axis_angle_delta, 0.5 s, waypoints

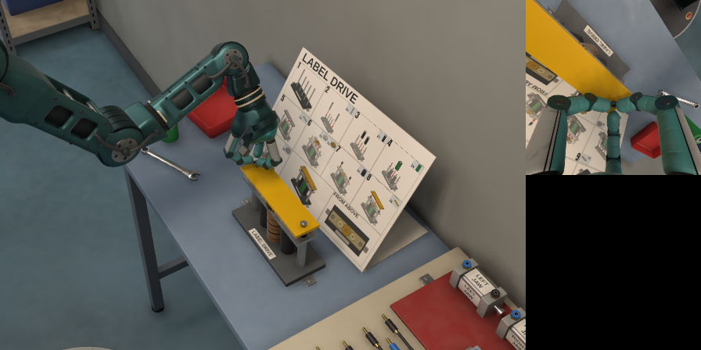R 548 -55 168, 0 0 -100, -20 98 0, 11, tips 0 -14 137, 12 7 136, -12 7 136. Base. Camera -37 -922 1263, 39 56 -74, 82 -57 1

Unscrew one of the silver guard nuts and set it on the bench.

position: 0.0 0.0 -1.2; rotation: -0.01 0.00 -1.00 26.4; gripper: 2.1; thumb: 0.0 -0.5 0.0; index: 0.4 0.3 0.1; middle: -0.4 0.3 0.1
base: 0.0 0.0 0.0
